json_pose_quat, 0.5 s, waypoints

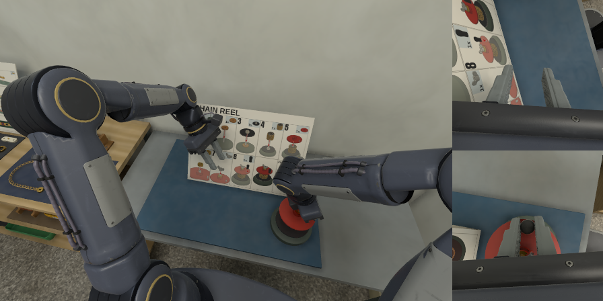R 395 -143 138, 17 -47 -86, -94 -34 -1, 17. L 451 176 192, -13 -48 -86, -96 26 0, 38. Base. Camera 48 24 728, 63 19 -75, 29 -96 0
{"right": {"position": [0.395, -0.143, 0.138], "rotation": [0.148, 0.789, -0.557, 0.214], "gripper": 0.017}, "left": {"position": [0.451, 0.176, 0.192], "rotation": [0.207, 0.586, -0.767, 0.158], "gripper": 0.038}, "base": [0.000, 0.000, 0.000]}

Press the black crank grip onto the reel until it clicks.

{"right": {"position": [0.395, -0.142, 0.129], "rotation": [0.146, 0.790, -0.557, 0.212], "gripper": 0.000}}
